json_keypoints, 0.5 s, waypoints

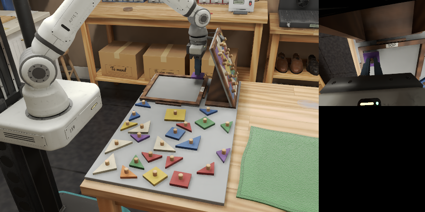R 523 374 970, 1 0 -100, -1 -100 0, 11. Base. Camera 752 -755 1504, -29 80 -52, 95 31 -5
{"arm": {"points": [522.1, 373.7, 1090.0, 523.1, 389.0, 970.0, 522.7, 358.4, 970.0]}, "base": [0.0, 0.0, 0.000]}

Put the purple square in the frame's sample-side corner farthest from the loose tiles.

{"arm": {"points": [522.4, 373.7, 1080.6, 523.4, 383.9, 960.6, 523.1, 363.9, 960.6]}, "base": [0.1, 0.0, 0.000]}
